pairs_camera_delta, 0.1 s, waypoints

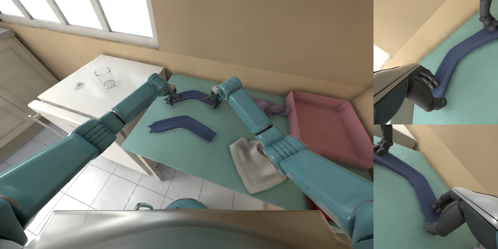R 149 -120 691, 0 53 85, 1 -85 53, 36, tips 15 21 124, 21 72 125, 4 72 125. L -80 -135 702, 1 53 85, -15 84 -52, 35, tips 15 -22 124, 21 -72 125, 4 -72 125. Base. Head 0 55. Camera 1334, 0 -57 -82

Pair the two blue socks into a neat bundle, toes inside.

R: position x=+0 y=+1 z=+2 grip=+1 thumb thumb_x=+0 thumb_y=+0 thumb_z=+0 middle middle_x=+0 middle_y=+0 middle_z=+0 | L: position x=+0 y=+1 z=+2 rotation rx=+0.5 ry=+0.5 rz=+0.4 grip=+1 thumb thumb_x=-1 thumb_y=+0 thumb_z=+0 index index_x=+0 index_y=+1 index_z=+0 middle middle_x=+0 middle_y=+1 middle_z=+0 | base forward=+0 left=+0 turn_left=-0.1 | head pan=-0.4 tilt=-0.5
